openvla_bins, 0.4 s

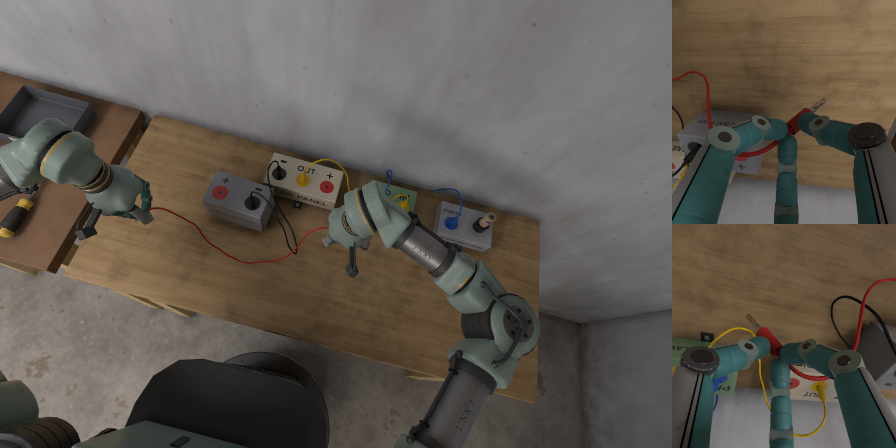R 10 25 807, -19 20 96, -84 -54 -5, 10, tips 0 -23 146, 8 1 142, -8 1 142. L -401 -26 748, 4 34 94, -97 25 -5, 10, tips 0 23 147, 8 -1 143, -8 -1 143. Base. Camera 898, 11 -38 -92

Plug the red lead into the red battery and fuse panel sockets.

119 59 149 161 78 171 0 128 128 128 128 128 128 128 128 128 183 90 137 138 187 81 0 128 128 128 128 128 128 128 128 128 128 128 128
